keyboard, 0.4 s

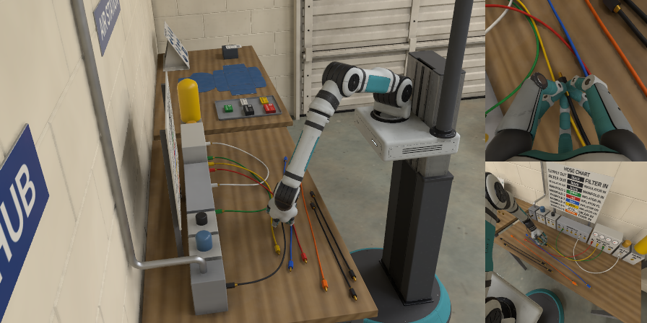R 85 1074 1479, -5 80 59, 8 60 -80, 6, tips 0 -11 140, 11 -5 142, 8 8 142, -9 8 141, -11 -5 143. Base. Camera 1118, -3 49 87, 100 5 0

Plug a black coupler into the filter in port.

> a2 r31 s11 q6 j2 z4
